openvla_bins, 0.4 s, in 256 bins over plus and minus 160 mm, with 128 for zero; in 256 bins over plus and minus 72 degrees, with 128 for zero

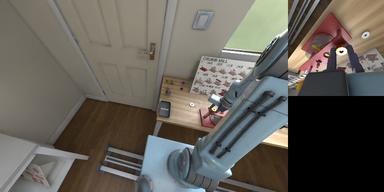R 444 89 589, 1 59 81, -74 -54 40, 26. Base. Camera 660, 0 -60 -80

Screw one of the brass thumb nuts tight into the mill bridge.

128 128 128 128 128 128 144 128 128 128
